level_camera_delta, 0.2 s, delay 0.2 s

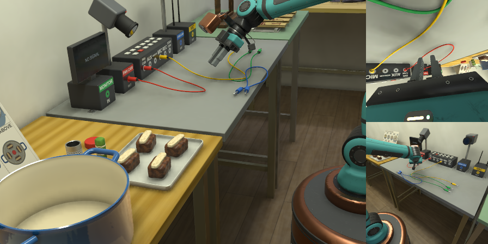R 82 507 1654, -65 71 -27, 39 1 -92, 18. Camera 1439, -2 41 91, 100 6 0

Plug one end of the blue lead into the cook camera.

R567505413499462500500
